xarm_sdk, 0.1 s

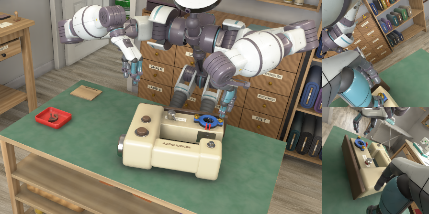R 686 -71 205, 1 0 -100, 46 89 0, 26, tips 21 26 153, 22 90 155, 9 54 93. L 676 329 172, -2 1 -100, 100 0 -2, 30, tips 22 -32 153, 34 -83 155, 9 -83 155. Base. Camera 1873 537 874, -80 -31 -52, -41 91 8
right.set_servo_cartesian([686.5, -71.3, 204.8, -180.0, 0.3, 152.3])
right.set_gripper_position(185)
right.move_thumb(21.4, 26.0, 153.0)
right.move_index(22.1, 90.2, 154.7)
right.move_middle(8.7, 54.4, 92.8)
left.set_servo_cartesian([675.9, 328.7, 172.1, -178.7, -0.4, 90.0])
left.set_gripper_position(218)
left.move_thumb(21.9, -32.3, 153.2)
left.move_index(34.1, -83.2, 154.8)
left.move_middle(8.9, -83.1, 154.5)
base.move(0.0, 0.0, 0.0)

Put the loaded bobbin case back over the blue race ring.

right.set_servo_cartesian([686.9, -70.0, 204.6, -179.9, 0.4, 152.3])
right.move_thumb(21.6, 26.2, 153.0)
right.move_index(22.2, 90.4, 154.6)
right.move_middle(8.7, 54.5, 92.3)
left.set_servo_cartesian([677.6, 351.3, 185.3, -178.8, -0.2, 112.6])
left.set_gripper_position(217)
left.move_thumb(21.8, -32.2, 153.2)
left.move_index(34.1, -83.3, 154.8)
left.move_middle(8.9, -82.9, 154.5)
base.move(0.0, 0.1, 0.0)
